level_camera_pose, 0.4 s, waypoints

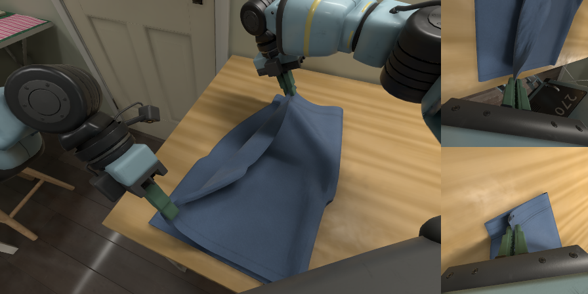R 191 335 463, 49 86 -15, 72 -50 -48, 4. L -84 315 120, 46 83 -32, 68 -56 -47, 3. Base. Head -14 52. Camera 1171, 0 78 62, 100 0 0
R548584366549586485572450452004 L479579280546583468568444453003 B500500500 E500500

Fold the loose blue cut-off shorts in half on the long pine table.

R545587368562576483566437460003 L473586283559571462560430462002
